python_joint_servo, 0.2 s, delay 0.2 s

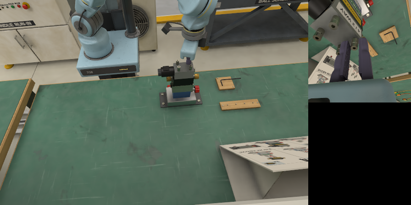R joints -67 31 -24 87 -7 76 -50, 401 419 218, 0 1 -100, -93 36 0, 16. Torso joints 473. Base. Camera 873 287 654, -56 -1 -83, 6 100 -5
arm.servo_j([-1.162, 0.537, -0.418, 1.526, -0.131, 1.320, -0.877])
arm.gripper.move(0.016)
torso.move(0.473)
base.move(0.000, 0.000, 0.000)

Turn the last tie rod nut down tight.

arm.servo_j([-1.009, 0.503, -0.193, 1.542, -0.254, 1.297, -1.627])
